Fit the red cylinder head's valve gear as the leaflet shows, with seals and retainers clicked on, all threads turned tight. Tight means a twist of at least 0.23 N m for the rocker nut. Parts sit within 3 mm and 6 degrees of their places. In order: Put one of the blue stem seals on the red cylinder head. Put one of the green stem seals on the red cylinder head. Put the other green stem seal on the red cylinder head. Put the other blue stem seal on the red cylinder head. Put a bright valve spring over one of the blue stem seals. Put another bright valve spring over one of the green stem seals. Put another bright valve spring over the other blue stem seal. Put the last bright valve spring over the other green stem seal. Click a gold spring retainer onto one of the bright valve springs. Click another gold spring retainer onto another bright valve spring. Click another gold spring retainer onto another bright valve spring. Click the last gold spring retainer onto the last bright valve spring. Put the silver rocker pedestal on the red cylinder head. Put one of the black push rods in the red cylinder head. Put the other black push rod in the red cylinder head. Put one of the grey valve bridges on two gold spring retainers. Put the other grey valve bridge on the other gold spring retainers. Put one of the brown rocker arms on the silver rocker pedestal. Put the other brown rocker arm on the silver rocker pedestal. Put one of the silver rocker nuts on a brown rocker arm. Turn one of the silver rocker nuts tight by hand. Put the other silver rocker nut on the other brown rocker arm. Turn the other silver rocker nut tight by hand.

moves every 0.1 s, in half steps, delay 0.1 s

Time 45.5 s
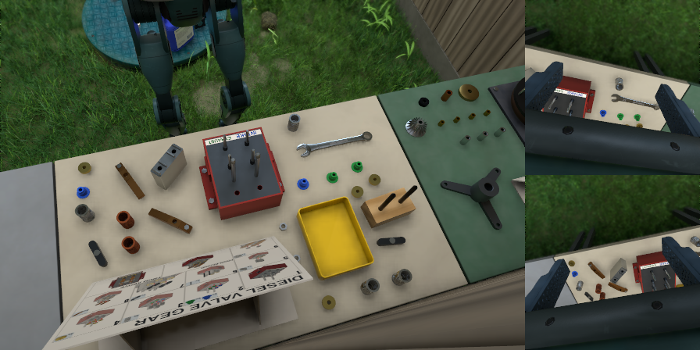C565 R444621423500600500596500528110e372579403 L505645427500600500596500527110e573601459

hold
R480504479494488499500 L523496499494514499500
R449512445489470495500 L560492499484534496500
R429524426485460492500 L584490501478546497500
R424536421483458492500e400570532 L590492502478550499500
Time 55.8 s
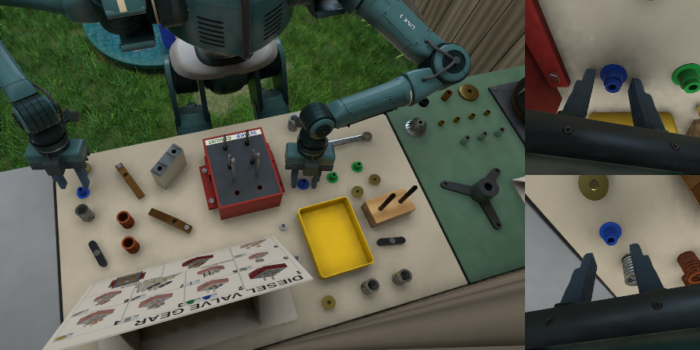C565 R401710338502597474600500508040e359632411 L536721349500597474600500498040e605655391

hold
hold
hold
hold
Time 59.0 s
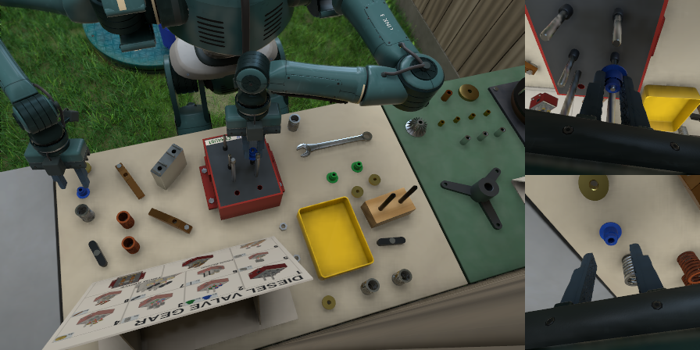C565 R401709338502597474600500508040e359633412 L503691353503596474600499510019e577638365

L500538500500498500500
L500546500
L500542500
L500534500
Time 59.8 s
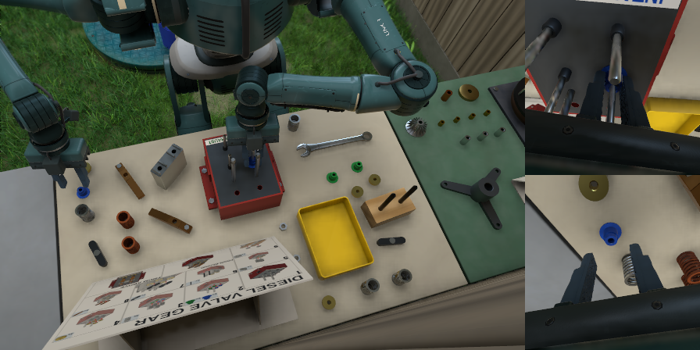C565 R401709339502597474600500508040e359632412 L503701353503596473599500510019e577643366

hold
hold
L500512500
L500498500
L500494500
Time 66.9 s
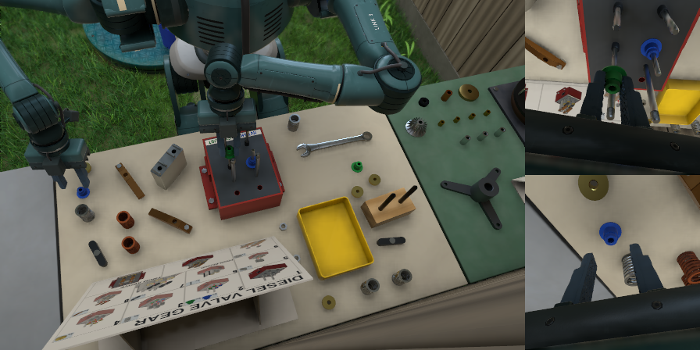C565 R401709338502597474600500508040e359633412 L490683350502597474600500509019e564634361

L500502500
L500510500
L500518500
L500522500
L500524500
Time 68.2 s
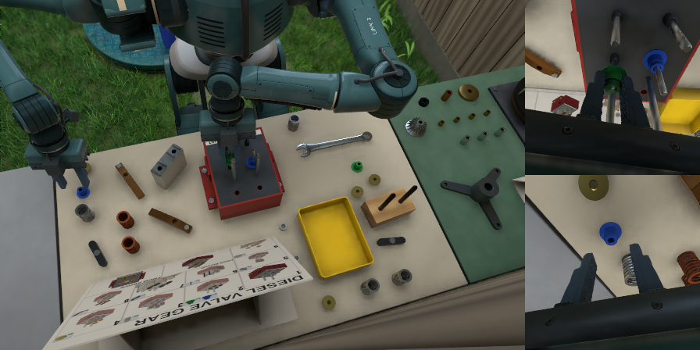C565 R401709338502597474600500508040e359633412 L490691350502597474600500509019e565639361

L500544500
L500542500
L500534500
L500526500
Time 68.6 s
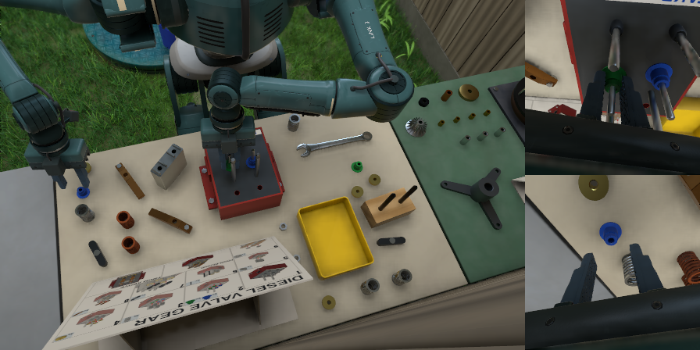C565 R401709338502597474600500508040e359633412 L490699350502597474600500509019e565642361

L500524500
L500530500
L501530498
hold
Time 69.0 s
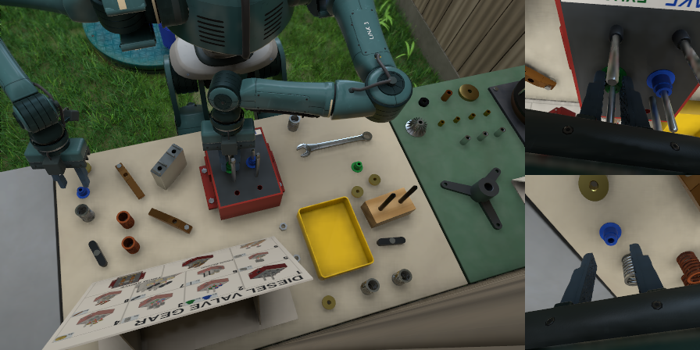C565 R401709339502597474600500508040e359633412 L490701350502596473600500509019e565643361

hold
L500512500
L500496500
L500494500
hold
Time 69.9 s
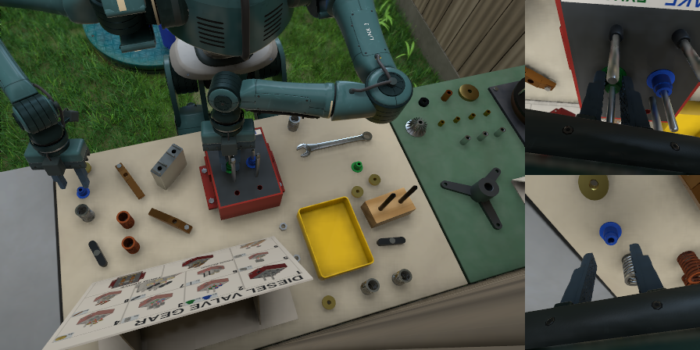C565 R401709338502597474600500508040e359633412 L490701350502597475600500509019e565643361

hold
hold
L500494500
L502454501
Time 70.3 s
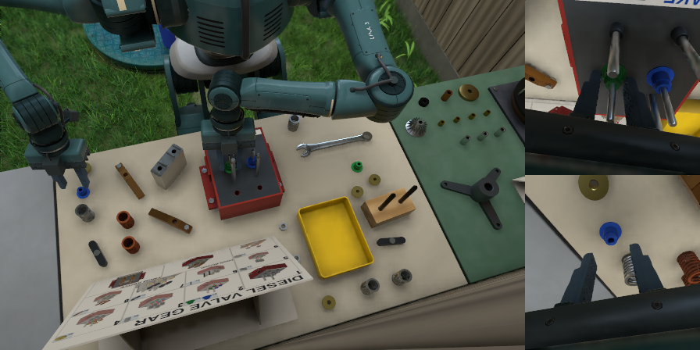C565 R401709338502597474600500508040e359633412 L490699350502597474600500509028e565642361

L507412504e502458499
L529402515e525458505
L555418527500500500513
L582452533
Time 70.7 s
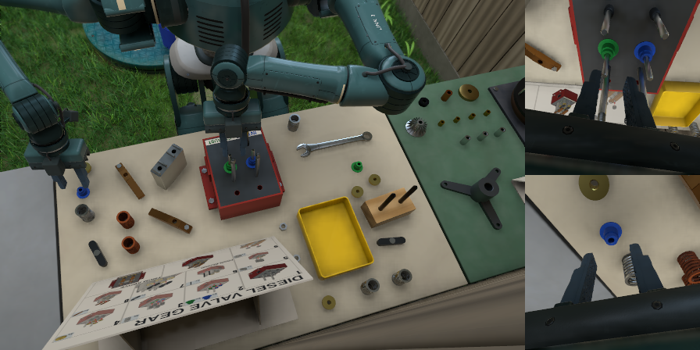C565 R401709338502597474600500508040e359632412 L494683352502597474600500509028e567636361

L599484538
L608510536
L612526531
L610536524
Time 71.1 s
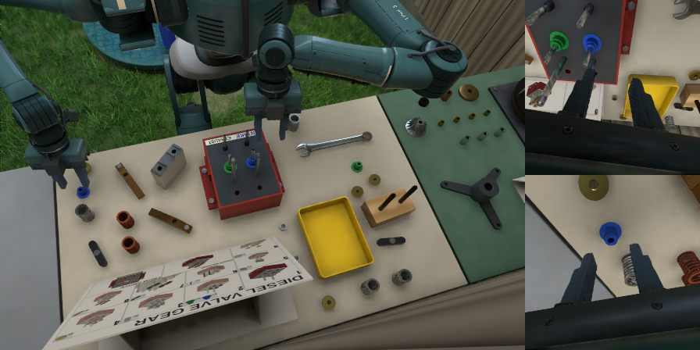C565 R401710338502597474600500508040e359632411 L518681359502596474600501509041e592635374

L608542522
L608544517
L607548513
L606550508
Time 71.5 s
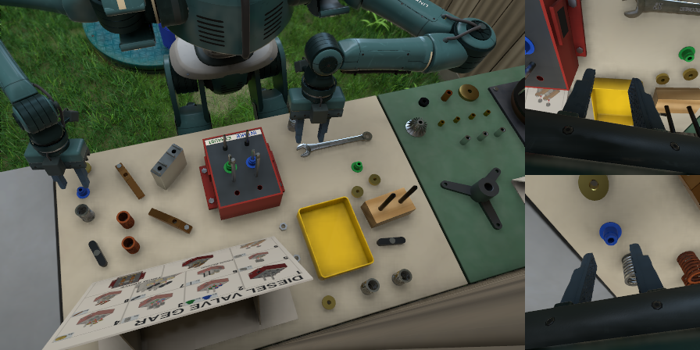C565 R401709338502597474600500508040e359632411 L538689363502597474600501509041e609639391

L605552504
L602554499
L599556496
L588558493
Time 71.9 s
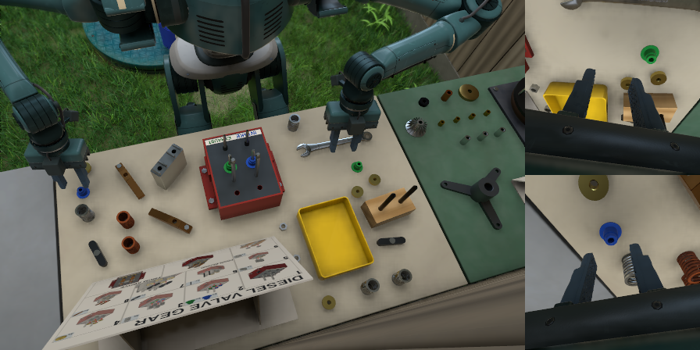C565 R401709338502597474600500508040e359632411 L560700363502597474600500509041e621642417

L571558492
L543542494
L522522496
hold
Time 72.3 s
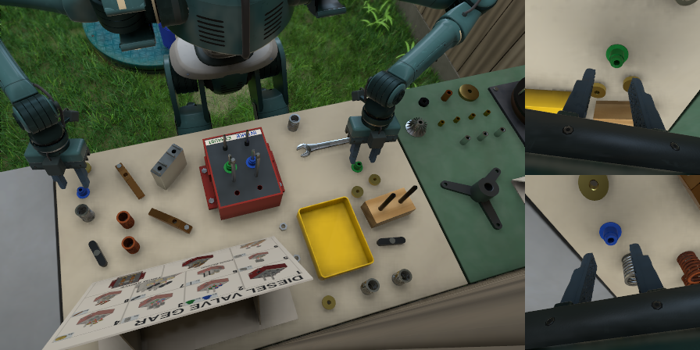C565 R401709338502597474600500508040e359632411 L573710361502597474600500509041e623642429

hold
L500500500
hold
L500504500
L498526501
L497550503
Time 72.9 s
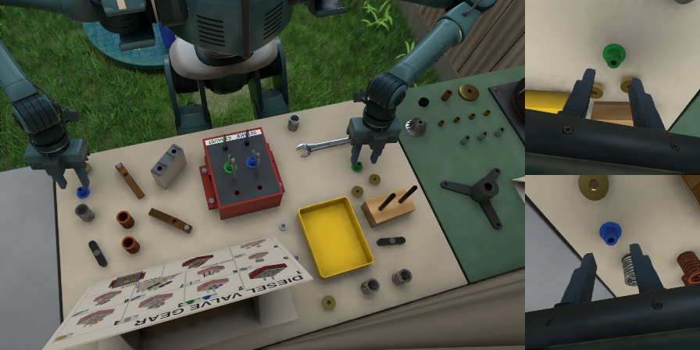C565 R401709338502597474600500508040e359632411 L574711361502597474600500509041e623643430

L499550502
L499536502
L498518499
hold
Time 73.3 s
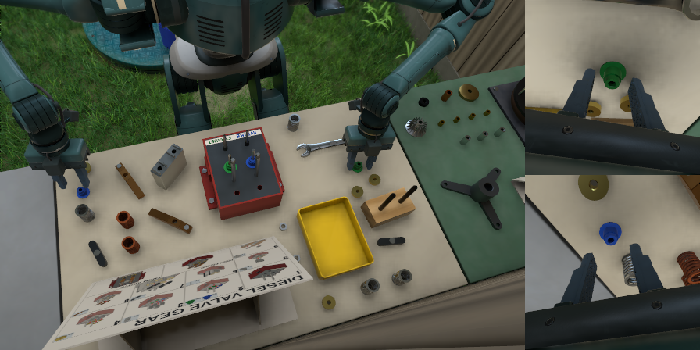C565 R401709338502597474600500508040e359632411 L573720362502597474600500509041e622646428

hold
L502500501500500500467
hold
hold
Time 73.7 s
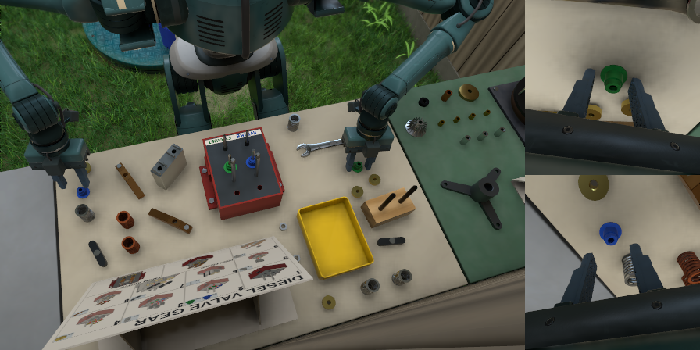C565 R401709338502597474600500508040e359632411 L573721362502597474600500509037e622646428

hold
L500500500
hold
L500494500
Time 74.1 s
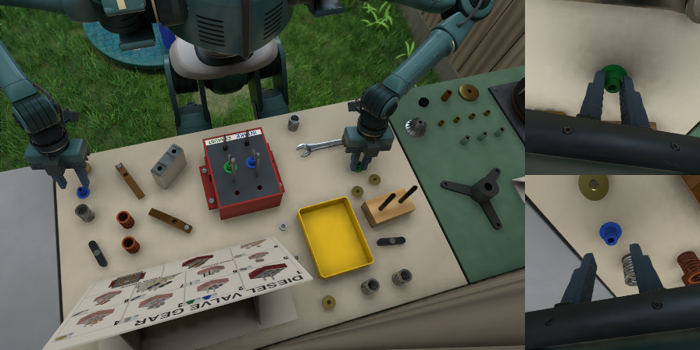C565 R401710338502597474600500508040e359632411 L573721362502597474600500509019e622646428

L500456500
L494414500500502500500
L471406500500510500500
L444420500500520500500
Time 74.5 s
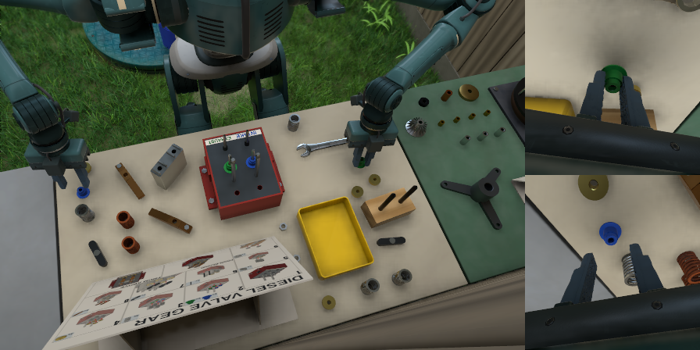C565 R401709338502597474600500508040e359632411 L573712362502597474600500508019e623643430

L419438499500524500500e490488435
L404448499501524498500
L398456499502522499500
L396458498502522501500
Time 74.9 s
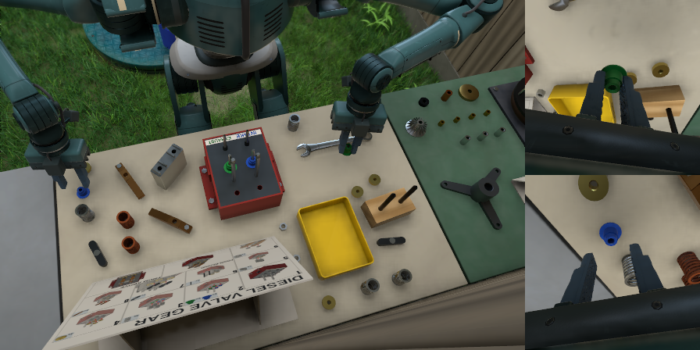C565 R401710338502597474600500508040e359633412 L557697362499596474600499493019e621641418

L396462498499522502500
L394462500499522502500
L394464500500522500500
L394466498500522500500e424474398
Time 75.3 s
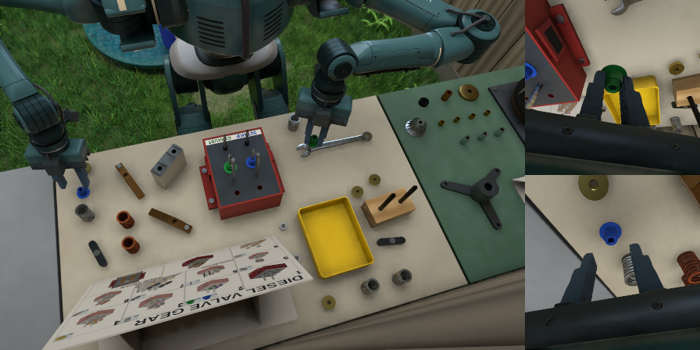C565 R401709338502597474600500508040e359633412 L535689362494597475597500477019e611639395

Re500498500 L394470500500524500500e418478409
L391474501499524502500e407484418
L390482499499524502500e403488425
L392494499500524500500
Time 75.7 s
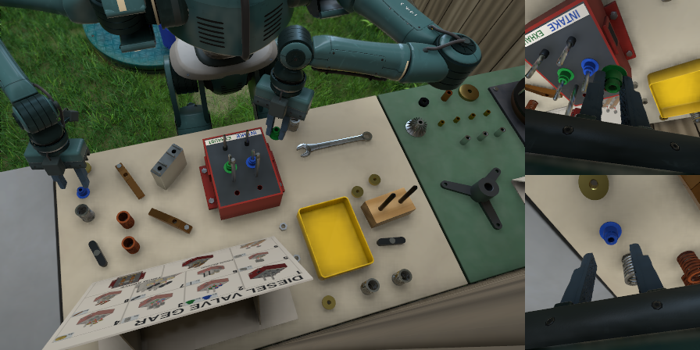C565 R401709338502597474600500508040e359632411 L512682362490597476592499461019e593635374

L398504501500524500500
L410512501499522502500
L440514499499514502500
L469508499499506502500
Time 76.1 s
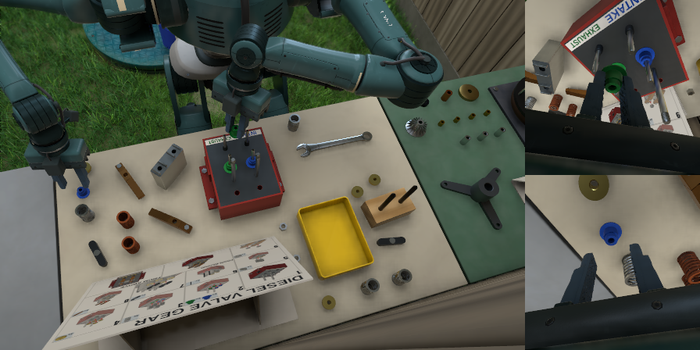C565 R401710338502597474600500508040e359633412 L489683362486597478583499444019e570635362

hold
hold
hold
L500500500
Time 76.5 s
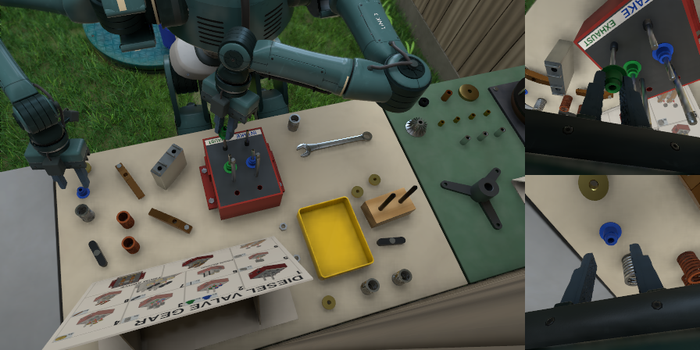C565 R401709338502597474600500508040e359633412 L487683362485597478582500443019e569635362

hold
L498508501
L498516501
L498520501
L498522499
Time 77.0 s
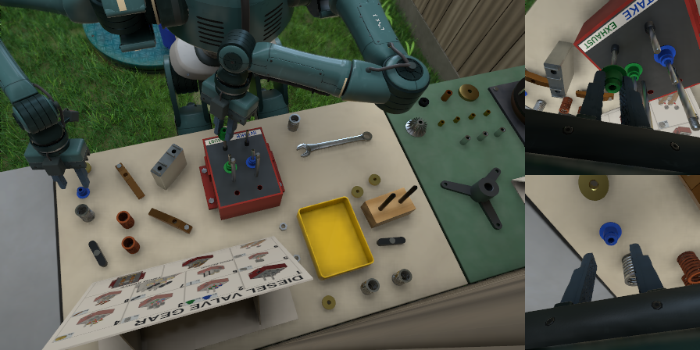C565 R401710338502597474600500508040e359633412 L486685362485597478582500443019e569636362

L500524500
L500524500
L500516500
hold
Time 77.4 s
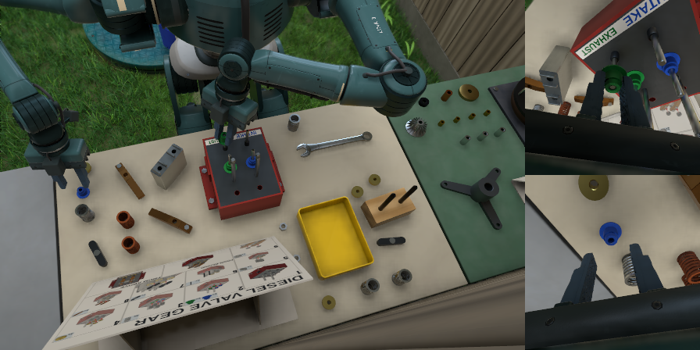C565 R401710338502597474600500508040e359633412 L486690362485597478582500443019e569638362

hold
hold
L502518501
L502536501
L500544500
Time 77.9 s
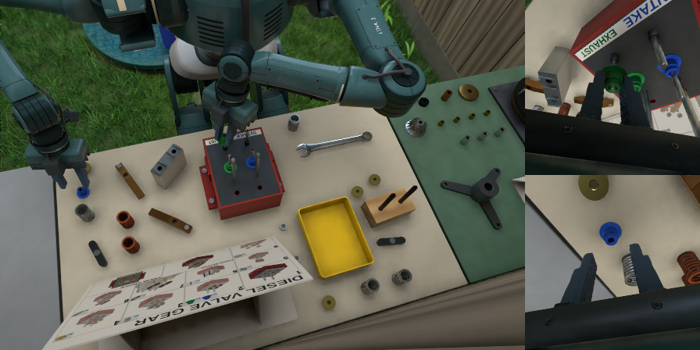C565 R401709338502597474600500508040e359633412 L486692362485596478582500443019e569639362

L500544500
L500536500
L500526500
L502522501
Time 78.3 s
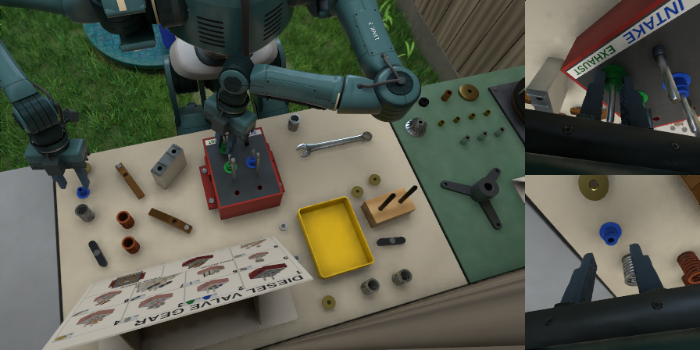C565 R401709338502597474600500508040e359633412 L486700362485596478582500443019e569644363

L502528501
L502528501
hold
hold
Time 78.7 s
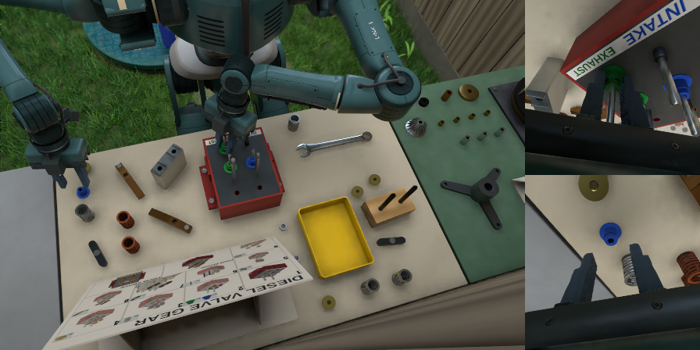C565 R401709339502597474600500508040e359632411 L486701362484596477582500443019e569644363

L502512501
L502496501
L502494501
hold
hold
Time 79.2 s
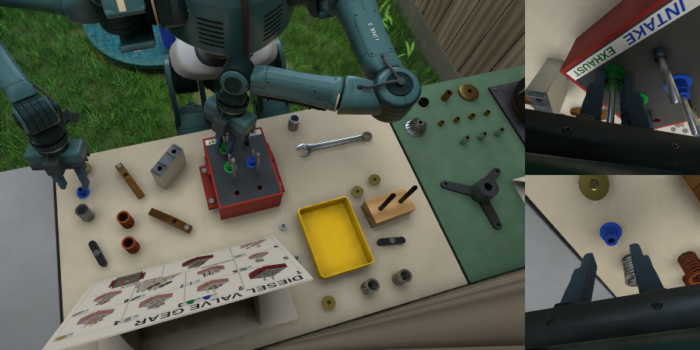C565 R401710338502597474600500508040e359633412 L486701362485596478582500443019e569644363

hold
L502494501501500498510
L502494501501500498509
L499496502
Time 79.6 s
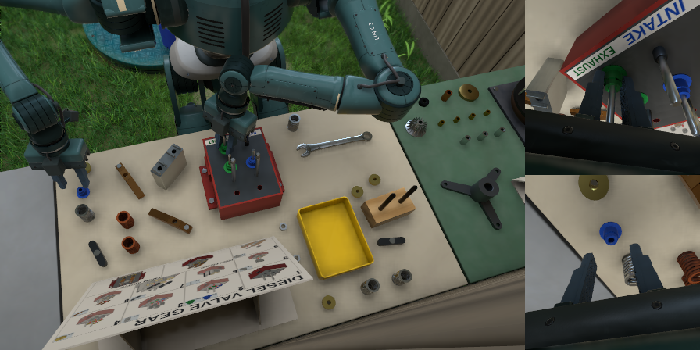C565 R401709338502597474600500508040e359633412 L486700362485597479582500443029e569643363

hold
R500506500 L500492500
R501528496 L502452499500494500500
R500552494 L508410494499484502500
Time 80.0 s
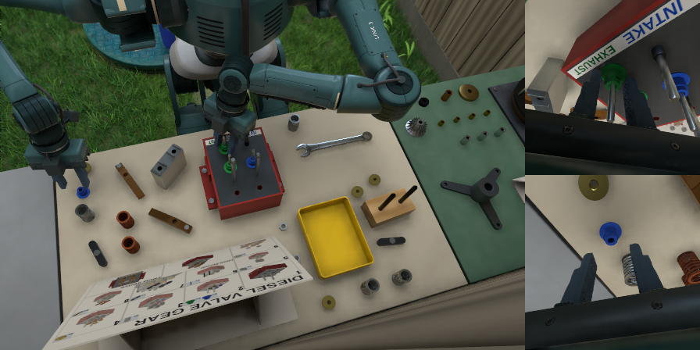C565 R401710338502597474600500508040e359633411 L486699363486597479582500443028e569643362

R499554496 L528396483498462501500
R501538498500500500468 L552406472498440501524
R502516501 L575426466496424501500
L590448464496416501500
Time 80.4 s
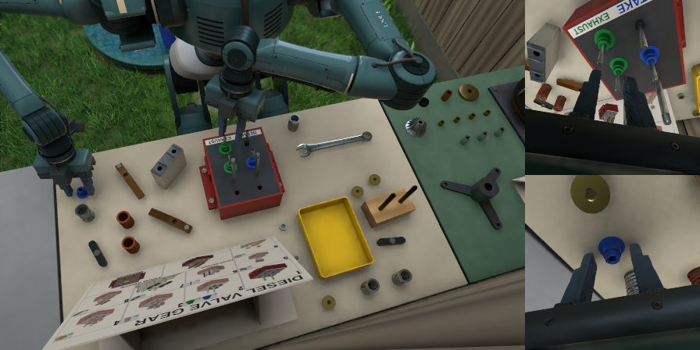C565 R402720337502597474600500508040e358633405 L492680359491596474594500467032e572632363

R500500500 L596468470496416501500e550456529
L598482479494416498500e552442534
L594496492494416498500e544448534
R500494500 L589508503496414499500e540458533
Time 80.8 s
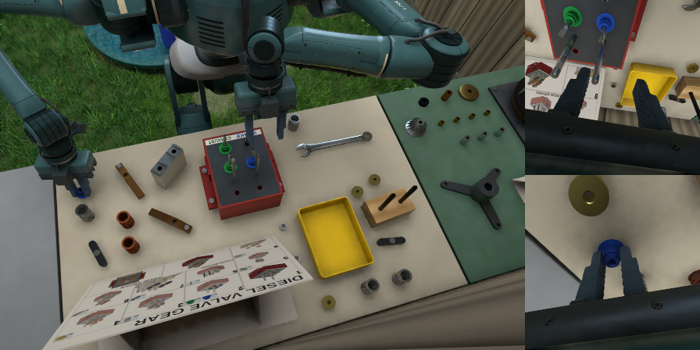C565 R402720337502597474600500508019e358633405 L512672353508595471596500527052e583622369

R500456500e500502527 L583518516497414497500e531466528
R503418497e501504540 L578526532497414495500e527486523
R523412486500502500500e500506508 L571534548497416495500e522480523
R548428472 L565542557497416495500e523486521
